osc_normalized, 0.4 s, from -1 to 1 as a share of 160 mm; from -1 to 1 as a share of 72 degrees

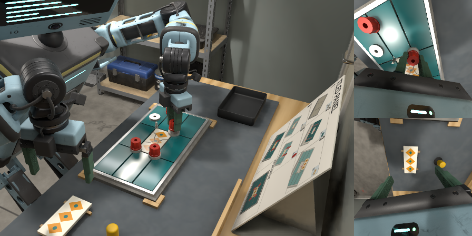R 442 -324 167, 1 0 -100, 96 27 1, 110. L 509 74 70, 0 0 -100, 83 -56 0, 28. Base. Camera 873 -708 666, -34 76 -55, 90 44 4

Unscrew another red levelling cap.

[0.000, 0.000, 0.000, 0.000, 0.000, 0.000, -1.00, 0.002, -0.004, 0.002, -0.001, 0.000, 0.450, 0.22, 0.000, 0.000, 0.000]
